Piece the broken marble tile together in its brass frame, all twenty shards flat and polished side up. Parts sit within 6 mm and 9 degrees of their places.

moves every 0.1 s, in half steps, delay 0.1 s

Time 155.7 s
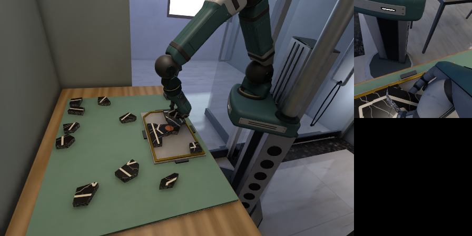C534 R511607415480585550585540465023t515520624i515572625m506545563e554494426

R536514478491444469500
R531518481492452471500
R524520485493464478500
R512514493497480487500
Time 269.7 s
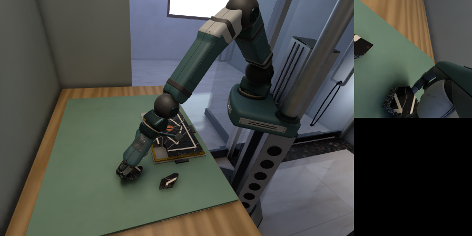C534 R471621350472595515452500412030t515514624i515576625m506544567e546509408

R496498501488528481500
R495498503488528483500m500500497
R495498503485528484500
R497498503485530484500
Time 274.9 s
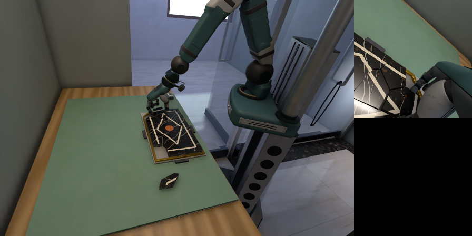C534 R488618433515599502402516488035t514511624i515578625m506545563e557489444

Rt501500500i500503500m500499505
Rm500498507
Rm500498508
Rt500501500m500500506
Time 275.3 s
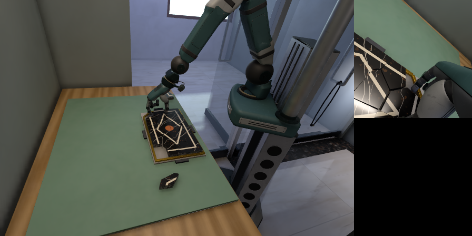C534 R488618433516599502402516488037t515510624i515582625m506543567e557489444

Rt500501500m500501504
Rm500501503
hold
R500488500
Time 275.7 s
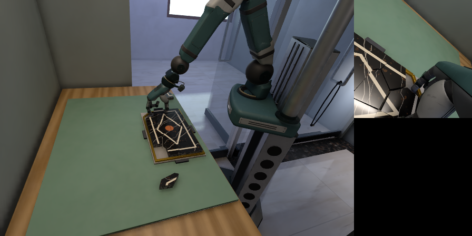C534 R488618433516599502402516488037t515511624i515582625m506543573e557489444

R500468500
R505460514499504494500t500505500i500495500
R513464540499512485500
R516480553498518481500i500495500
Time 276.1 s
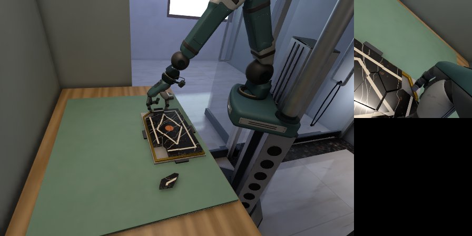C534 R489612435519598502402519491034t515513624i515580625m506543574e563486446

R515502551498518481500t500504500i500496500
R510512537499512487500t500504500i500497500
R504508519499506494500t500501500
Rt500505499i501493499m500500498
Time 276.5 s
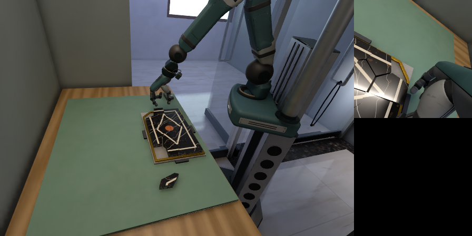C534 R492612443529596499404529501027t515517624i515576625m506543574e562486448

Rt500501500i500498500m499500500
Rt500505499i500494499m500500499
Rt500499500i500503500m500500501
hold
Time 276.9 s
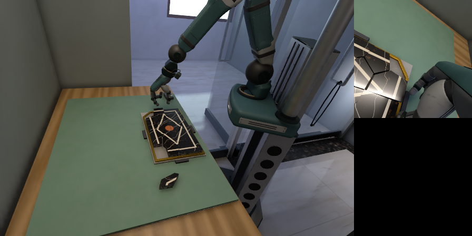C534 R492612444530595498405530502021t515521624i515571625m506543573e562486449

R500506500
R498514500
R500518500
R500516500
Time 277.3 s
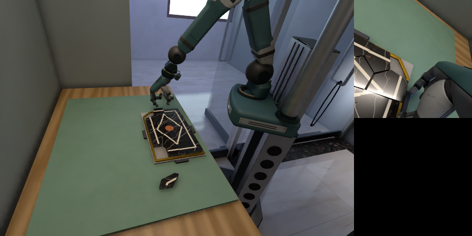C534 R492614444530595498405530502024t515519624i515574625m506543574e561487449

R500514500
R500514500
R500508498
R503502497
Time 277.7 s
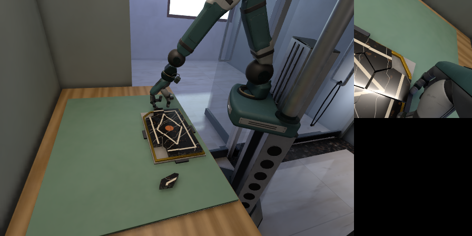C534 R492617444530595498405530502024t515519624i515574625m506543574e558488449

R503500495
R501500494
R501500494
R501500494
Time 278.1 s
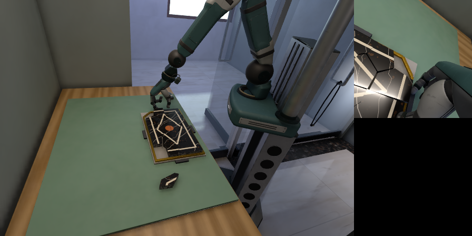C534 R493617443530595498405530502024t515519624i515574625m506543574e558488448

hold
R500500498500500500500i500500501
R500498502
R499492504
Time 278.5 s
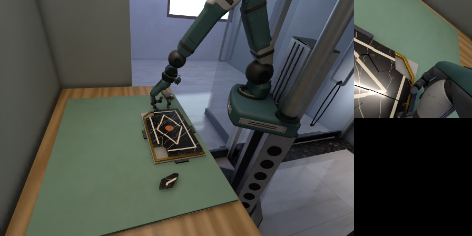C534 R493617442530595498405530501025t515519624i515575626m506543574e558488448

R499480504i500499500
R500472502
R500480500
hold
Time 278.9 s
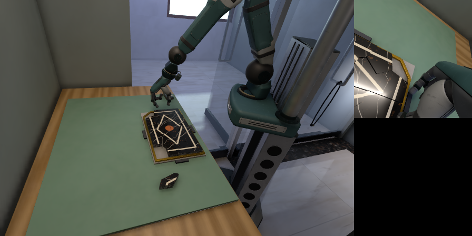C534 R493613443530596498404530502025t515519624i515574626m506543574e561487448

hold
hold
R503490523504494507500
R507482549509490514500t500494501i500506500
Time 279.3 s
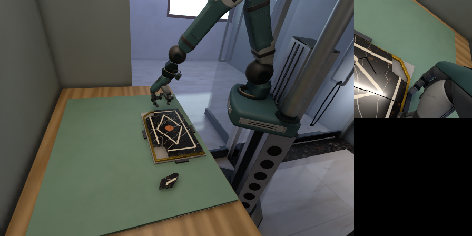C534 R493612443529596499404529501025t515519624i515574626m506543574e562487448

R511484573514486520500t500492501i500509500
R514494590521482524500t500492500
R517504603527480525500
R520508606531482524500
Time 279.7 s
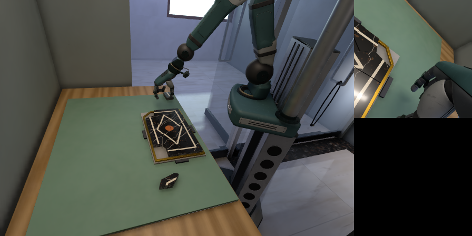C534 R494610460513598513401514492036t515512625i515582626m506543574e568484452

R522514604536484523500
R522522598536484521500
R518532578531490516500
R514536555520494509500
